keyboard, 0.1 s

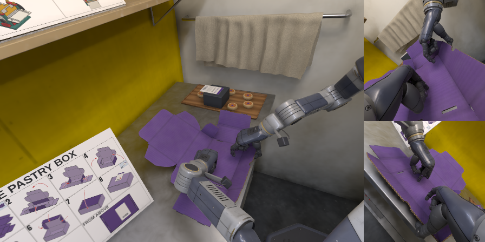R 174 610 533, -6 100 0, -98 -6 20, 42, tips 15 9 118, 15 88 122, 6 44 74, -10 40 66, -21 39 59. L 47 627 501, 14 94 31, -39 34 -85, 0, tips 21 -44 80, 17 -51 125, 6 -43 75, -10 -40 66, -23 -38 60. Base. Camera 640, -7 61 79, 99 12 0

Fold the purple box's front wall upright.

R> a4 r2 w3 k1 e1 l3 z5 index 0 1 0
